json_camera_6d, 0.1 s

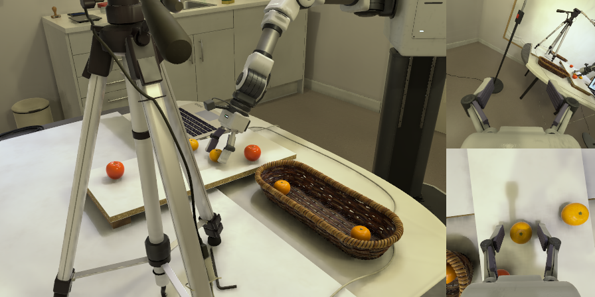R -19 15 1158, -44 88 15, -49 -38 78, 64. L 983 -60 972, -74 43 -51, -65 -64 41, 96. Camera 612, -4 -89 -45
{"right": {"position": [-0.019, 0.015, 1.158], "rotation": [-0.752, -0.271, -0.600, -0.489, -0.381, 0.785], "gripper": 0.064}, "left": {"position": [0.983, -0.060, 0.972], "rotation": [0.148, -0.635, -0.758, -0.652, -0.639, 0.409], "gripper": 0.096}}

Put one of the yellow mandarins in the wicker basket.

{"right": {"position": [-0.021, 0.018, 1.157], "rotation": [-0.748, -0.273, -0.605, -0.497, -0.374, 0.783], "gripper": 0.064}, "left": {"position": [0.983, -0.060, 0.972], "rotation": [0.149, -0.636, -0.757, -0.651, -0.639, 0.409], "gripper": 0.096}}
